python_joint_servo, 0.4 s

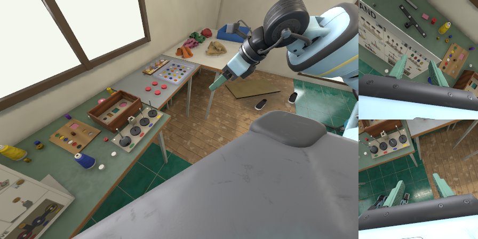R joints 103 86 -59 131 -87 81 21, 411 -352 1122, 46 19 -87, 41 -91 2, 67. L joints 133 64 -98 119 -104 105 106, 467 387 1114, 28 41 -87, 83 -56 1, 52. Torso joints 455. Base. Head -30 50. Camera 150 -39 1367, 56 -32 -77, -50 -87 0
right.servo_j([1.794, 1.505, -1.031, 2.280, -1.512, 1.406, 0.371])
right.gripper.move(0.067)
left.servo_j([2.321, 1.109, -1.709, 2.073, -1.818, 1.835, 1.848])
left.gripper.move(0.052)
torso.move(0.455)
base.move(0.000, 0.000, 0.000)
head.move(-0.525, 0.873)

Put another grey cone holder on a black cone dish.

right.servo_j([1.794, 1.504, -1.031, 2.280, -1.513, 1.407, 0.371])
left.servo_j([2.348, 1.361, -1.709, 2.082, -1.882, 1.873, 1.719])
